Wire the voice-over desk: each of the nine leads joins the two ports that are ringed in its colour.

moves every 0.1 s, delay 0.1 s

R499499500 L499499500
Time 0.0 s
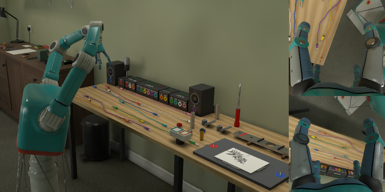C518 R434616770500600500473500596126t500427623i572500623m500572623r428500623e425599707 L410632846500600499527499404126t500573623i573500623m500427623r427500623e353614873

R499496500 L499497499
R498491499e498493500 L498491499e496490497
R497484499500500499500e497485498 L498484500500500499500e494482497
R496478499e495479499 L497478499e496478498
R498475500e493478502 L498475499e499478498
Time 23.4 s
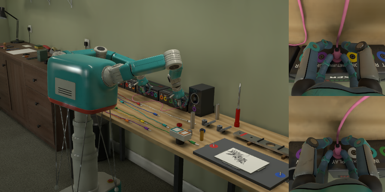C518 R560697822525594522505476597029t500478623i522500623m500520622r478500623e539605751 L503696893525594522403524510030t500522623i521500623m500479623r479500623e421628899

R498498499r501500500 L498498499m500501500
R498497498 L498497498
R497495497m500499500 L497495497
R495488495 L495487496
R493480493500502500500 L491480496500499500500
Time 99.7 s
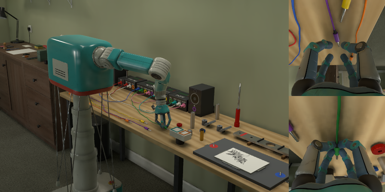C518 R530701754515597481598483488013t500489621i511500621m500515623r486500623e521604707 L395692900482595524485522404028t500521623i521500623m500479623r479500623e348625930

R498478541500471500500
R498487549500469500500i487501493r518501490
R498494554500468500500t500507496i487501493r518501490
R497498557500468500500
R497500557500468500500
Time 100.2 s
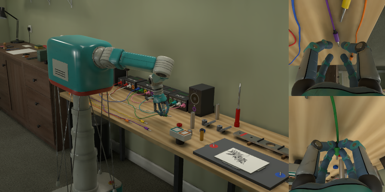C518 R529693779523597491589483542013t500488622i512500622m500515623r486500623e528609722 L395692900482595524485522404028t500521623i521500623m500479623r479500623e348626930

R498500556500468500500
R498500557501467500500e508507542
R497500557501467500500e506504543
R497499556500468500500
R498500556500468500500
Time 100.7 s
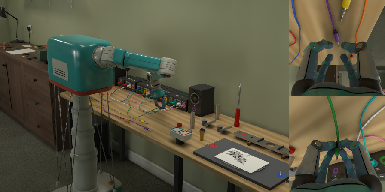C518 R527693811524597506548482586013t500488622i512500622m500515623r486500623e532614745 L395692900482595524485522404028t500521623i521500623m500479623r479500623e348625930

R501502553501471500500
R503505547500475500500
R507507533500484500500
R509508520501493500500i487501493m499483490r518501490
R506506508501498500500i487501493m499483490r519501490
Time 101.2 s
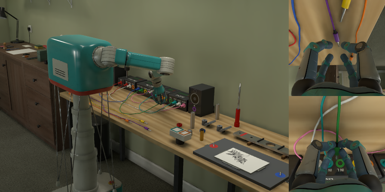C518 R529696836519597515509483598013t500488622i512500622m500515623r486500623e530617761 L395692900482595524485522404028t500521623i521500623m500479623r479500623e348625930

Ri487501493m499483490r519501490
R500499500i487501493m499483490r519501490
Ri487501493m499483490r518501490
R501498500500499500500i487501493m499483490r519501490
R506496505499498501500i487501493m499483490r519501490
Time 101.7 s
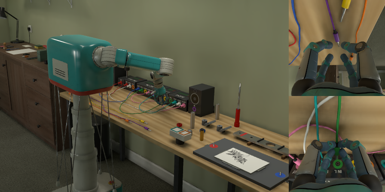C518 R530697837519597516507482598013t500488622i512500622m500515623r486500624e530617762 L395692900482595524485522404028t500521623i521500623m500479623r479500623e348625930

R512494510499497501500i487502493m499483490r519502490
R512495511499497501500i487502493m499483490r519502489
R510497509i487502493m498483490r519502489
R509498508i487502493m498483490r519502489
R509498508i487502493m498483490r519502490
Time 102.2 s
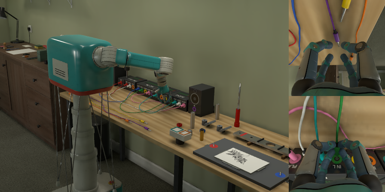C518 R536696842517597515504484599013t500488622i512500622m500515623r486500623e529617766 L395692900482595524485522404028t500521623i521500623m500479623r479500623e348625930

R509499508501500498500i487502493m498483490r519502489e499497508
R510499509503500496500t500508496i486502492m498482490r519502489e499498506
R510499509505500495500t500509495i484502491m498480488r521502487
R511498509507500493500t500511494i482502489m498478487r523502486
R509498507i481502489m498477486r524502485
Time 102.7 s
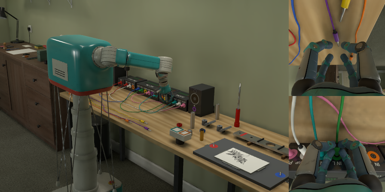C518 R540697846524595521502478597013t500489621i512500622m500515623r486500624e528617768 L395692900482595524485522404028t500521623i521500623m500479623r479500623e348625930

Ri481502489m498477486r524502485
Ri481502489m498477486r524502485
Ri481502489m498477486r524502485
Ri481502489m498477485r524502485
R506498503502500497500i481502489m498477485r524502485
R507498504503500496500i481502489m498477485r524502485
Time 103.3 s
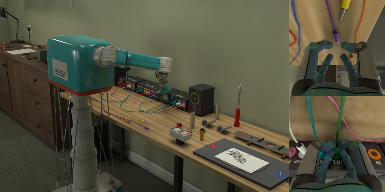C518 R541697847525594522502477597012t500489621i512500622m500515623r486500623e528618768 L394692900482595524485522404028t500521623i521500623m500479623r479500623e348625930

R507498504i481502489m498477485r524502485
Ri481502489m498477485r524502485
Ri481502489m498477485r525502485
Rt500511493i480500488m500477486r524500485
hold
R506497505
R507497506
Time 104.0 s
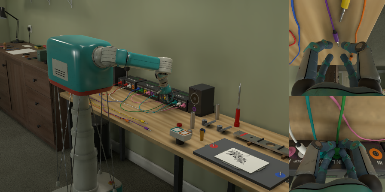C518 R541697847526594522503476597012t500489621i512500622m500515623r486500624e528618768 L394692899482595524485522404028t500521623i521500623m500479623r479500623e348625930

R507497507
R507497508
hold
hold
hold
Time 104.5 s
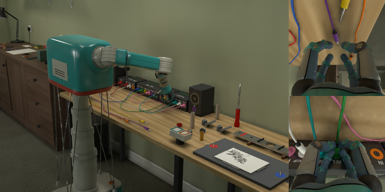C518 R542697846526594522503477597012t500489621i512500622m500514623r486500624e528618768 L394692899482595524485522404028t500521623i521500623m500479623r479500623e348625930

hold
hold
hold
hold
R502498505
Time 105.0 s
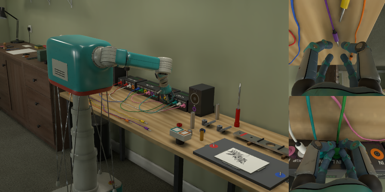C518 R542697846526594522503477597012t500489621i512500622m500514623r486500624e528618768 L394692899482595524485522404028t500521623i521500623m500479623r479500623e348625930

R498497502t500509495i485500491m500483490r519500489
R498498502t500503499i495500498m500494497r507500497
R498498502t500499500i501500500m500501500r499500500
Rt500498500i502500500m500503500r498500500
Rt500497500i503500500m500504501r497500500
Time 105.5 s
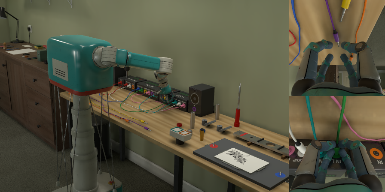C518 R541696846527593523502475597016t500487621i514500622m500516623r483500624e529618767 L395692900482595524485522404028t500521623i521500623m500479623r479500623e348625930

Rt500496500i504500500m500505500r497500499
Rr497500499
hold
R499498500t500500499r497500500
Rt500501500
Rt500501500
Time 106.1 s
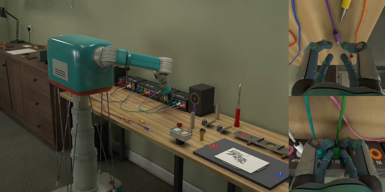C518 R541697846527593524502475597022t500484621i517500622m500520623r481500623e529618767 L395692900482595524485522404028t500521623i521500623m500479623r479500623e348625930

hold
R499498499
R498497498r497500501
R497495497
R495488495t500499500i501500500
R492480492500501500500t500497501i502500500m500501500r500500499
R488477481500508501500t500496501i503500500r501500499
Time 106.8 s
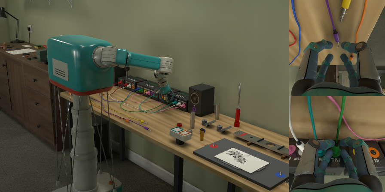C518 R539692844527593524502475597023t500483621i518500622m500520623r478500624e530615764 L395692900482595524485522404028t500521623i521500623m500479623r479500623e348625930

R484481469500515501500t500496502i503500501
R482488458500522501500
R480495450500526501500e503496471
R479498447500528501500
R479499446500528501500
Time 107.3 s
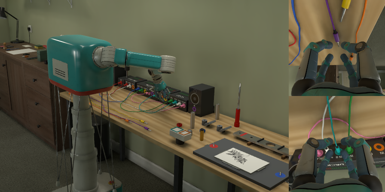C518 R530686824532594514536474590028t500479623i520500623m500521623r479500623e532612749 L395692900482595524485522404028t500521623i521500623m500479623r479500623e348625930

R480499446500528501500
R479499446500528502500
R479498447500528502500
R480498447499528501500e495497470
R480499446499529501500e493496470
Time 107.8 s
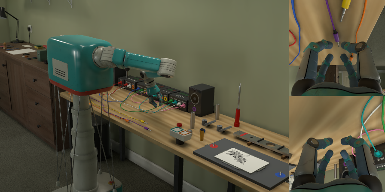C518 R519686794532595497577476559028t500479623i521500623m500521623r479500623e530612731 L395692900482595524485522404028t500521623i521500623m500479623r479500623e348625930

R480499447500529501500e491495466
R480499447500528501500
R481500450499526502500
R485501461499521502500e487496471
R490503474498516502500e485513473
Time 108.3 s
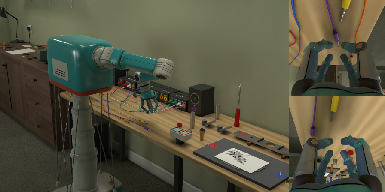C518 R509687766524595481597479514028t500479623i521500623m500521623r479500623e524609713 L395692900482595524485522404028t500521623i521500623m500479623r479500623e348625930

R493504479497513503500e484518476
R493504479498512503500e485510478
R493507482500511500500e484512479
R494513486502509497500e480521478
R496511490502505497500e484517484
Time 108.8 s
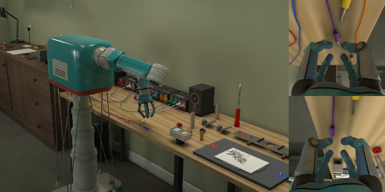C518 R505692754516596475598481489028t500479623i521500623m500521623r479500623e514618701 L395692900482595524485522404028t500521623i521500623m500479623r479500623e348625930

Re493507493
hold
hold
R499507500502501500500 L501507500499495499500
R497516500503501501500 L502515501498489498500
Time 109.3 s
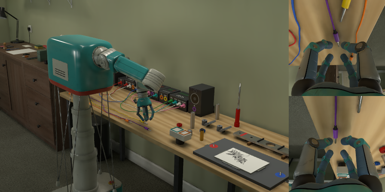C518 R504693753517596476597480488028t500479623i521500623m500521623r479500623e512620699 L395692900482595524485521403028t500521623i521500623m500479623r479500623e348626929

R496521500503501502500 L502522501497487498500
R497522501503501502500 L502524500497487497500
R499518500 L501521500498491498500
R499514499t500505500i496500500m500496500r504500500 L500516500t500496500i496500500m500503500r504500500
R499508500i495500500 L500509500t500495500i495500500m500504500r505500500
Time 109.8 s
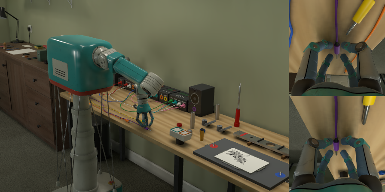C518 R503704753514597480597483485028t500479623i521500623m500521623r479500623e510626698 L396704900481597516506517402028t500521623i521500623m500479623r479500623e346632927

R500503500t500505500i495500500m500496500r504500500 L500504500t500495500i495500500m500504500
R500503499t500504500i495500500m500495500r505500500 L499502500t500496500i495500500m500504500r505500500
R501503499t500504500i496500500m500495500r505500500 L499502500t500496500i495500500m500504500r505500500
R501503499t500503501i496500501m500495500r505500500 L499502500t500496501m500505500r505500500
R501503499t500501500i497500499m500495498r505500498 L499502500t500497501m500499500r500500499
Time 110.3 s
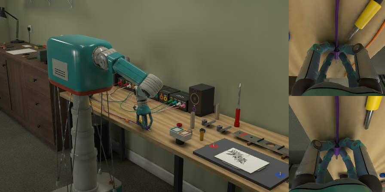C518 R503706754514597481597483485015t500488622i513500623m500516624r484500624e509626698 L396706900482597516506517402016t500513622i513500623m500484623r485500624e347632926

Rt500506496i489500494m500486492r513500493 Lt500499499i496500498m500505498r506500497
R501504499t500512492i481500488m500479486r521500487 L498503501t500494496i488500493m500514493r515500492
Rt500513492i480500487m500478486r521500486 Lt500487492i479500487m500524487r524500487
Rt500512493i482500489 Lt500486492i478500487m500524486r525500486
Rt500512493i481500488r522500487
